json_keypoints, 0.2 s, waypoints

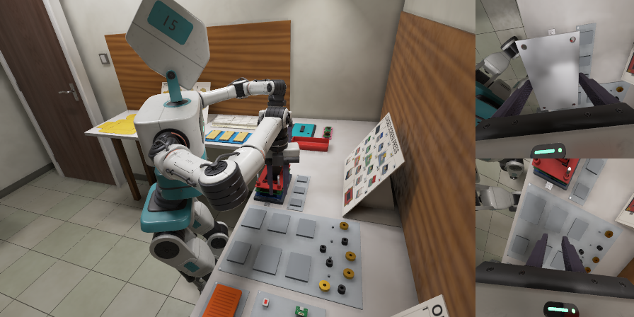R 379 -252 978, 0 0 -100, 98 -17 0, 34. L 426 30 974, -11 -23 -97, 90 -43 -1, 110. Base. Camera 226 -939 1516, 4 86 -50, 99 -10 -9
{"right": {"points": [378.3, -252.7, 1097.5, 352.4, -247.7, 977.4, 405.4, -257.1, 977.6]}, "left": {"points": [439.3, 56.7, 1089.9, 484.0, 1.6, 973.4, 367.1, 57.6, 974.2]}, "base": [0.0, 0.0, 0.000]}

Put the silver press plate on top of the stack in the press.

{"right": {"points": [375.9, -293.9, 1099.3, 349.6, -287.9, 979.3, 402.2, -299.3, 979.3]}, "left": {"points": [432.2, 28.4, 1083.6, 470.2, -24.2, 967.6, 366.9, 25.3, 967.8]}}
